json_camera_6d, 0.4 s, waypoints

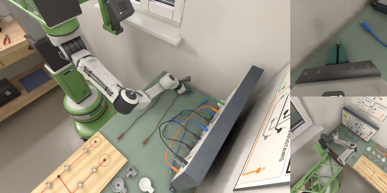R 309 -42 1021, 76 24 60, 21 79 -57, 10. Base. Camera 1691, -2 -58 -81
{"arm": {"position": [0.309, -0.042, 1.021], "rotation": [0.612, -0.563, -0.556, 0.208, 0.793, -0.573], "gripper": 0.010}, "base": [0.000, 0.000, 0.000]}

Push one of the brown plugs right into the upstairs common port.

{"arm": {"position": [0.252, -0.068, 0.898], "rotation": [0.625, -0.466, -0.627, 0.022, 0.813, -0.582], "gripper": 0.000}, "base": [0.000, 0.000, 0.000]}
